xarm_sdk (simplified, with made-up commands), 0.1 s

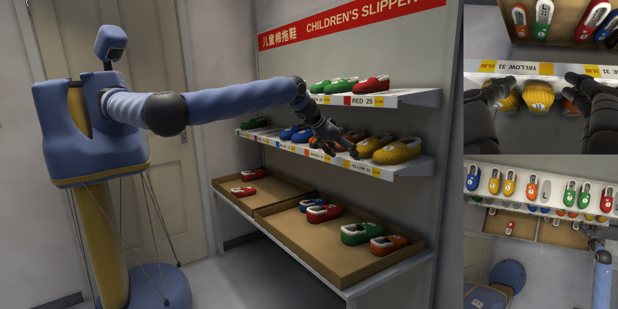R 885 -660 413, 67 8 -74, -11 99 0, 86, tips 0 -56 177, 15 52 178, -15 52 178. Base. Camera 170 -1548 729, 28 93 -26, 95 -31 -9
arm.set_servo_cartesian([884.8, -660.2, 412.8, 179.7, 42.2, -173.9])
arm.set_gripper_position(480)
arm.move_thumb(0.0, -56.2, 176.6)
arm.move_index(15.2, 52.3, 177.8)
arm.move_middle(-15.2, 52.4, 177.9)
base.move(0.0, 0.0, 0.0)

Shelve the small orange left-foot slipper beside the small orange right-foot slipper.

arm.set_servo_cartesian([863.5, -671.9, 383.9, 179.4, 40.6, -174.1])
arm.set_gripper_position(487)
arm.move_thumb(0.0, -55.6, 176.7)
arm.move_index(15.2, 54.5, 177.9)
arm.move_middle(-15.2, 53.8, 177.9)
